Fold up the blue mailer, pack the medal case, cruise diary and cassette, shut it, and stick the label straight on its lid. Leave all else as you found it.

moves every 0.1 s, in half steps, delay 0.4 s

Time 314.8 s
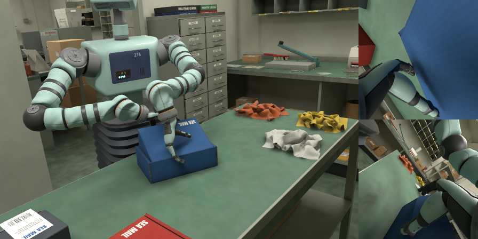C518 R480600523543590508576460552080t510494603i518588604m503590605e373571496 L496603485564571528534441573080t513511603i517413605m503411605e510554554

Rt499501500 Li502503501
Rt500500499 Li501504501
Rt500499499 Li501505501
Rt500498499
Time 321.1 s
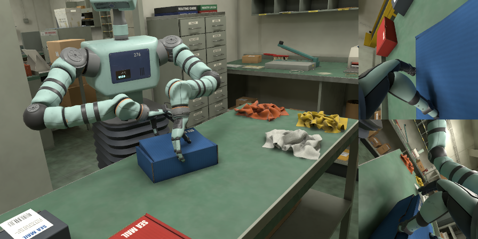C518 R481599521545589504573461556080t516495603i518588604m503590605e374570496 L496606488529595513532478592080t512511603i517418606m503411605e527565567

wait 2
Rt485502498 Lt508491503
Li501503501
Li501504501
hold
Li501505501
Rt485502499
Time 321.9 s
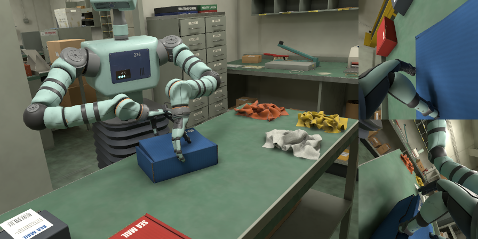C518 R481599521545589504573461556080t515495603i518588604m503590605e374570496 L496606488529595513532477592080t513511603i517419605m503411605e527565567

Li501506501
hold
hold
Li501506501
Rt485502498
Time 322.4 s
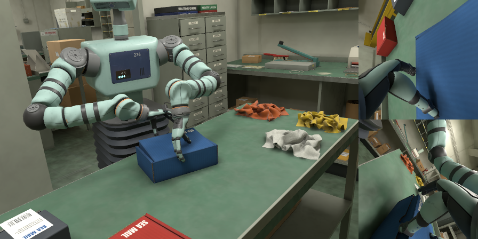C518 R481599521545589504573460555080t514494603i518588604m503590605e374570496 L496606487529595513532478592080t513511603i517419606m503411605e527565567

Li501507501
hold
hold
hold
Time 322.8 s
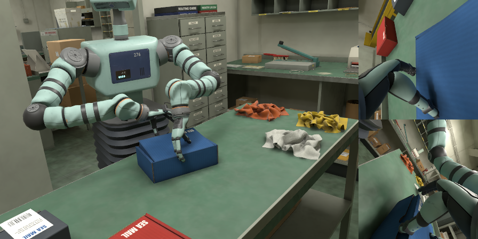C518 R481599521545589504573461555080t514495603i518588604m503590605e374570496 L496606487529595513532478592080t513511603i517420606m503411605e527565567

Li502506501
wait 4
Rt486502498
hold
hold
hold
Lt509491502
hold
hold
Lt508490503
hold
hold
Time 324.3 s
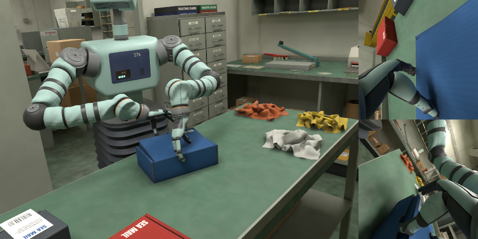C518 R481599521545589504573461555080t513495603i518588604m503590605e374570496 L496606487529595513532478592080t513511603i518420606m503411605e527565567

hold
hold
Lt508490503
Li501506501
